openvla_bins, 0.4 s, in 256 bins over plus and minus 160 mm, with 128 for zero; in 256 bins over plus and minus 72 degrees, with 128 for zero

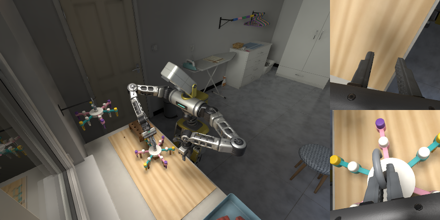R -83 267 1255, 44 90 -2, -81 39 -44, 7. L 146 327 1116, 5 80 59, 70 -45 55, 36. Base. Camera 1113, -6 -80 -59

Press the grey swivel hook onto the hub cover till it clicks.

128 128 128 128 128 128 84 128 128 128 128 128 128 84 128 128 128
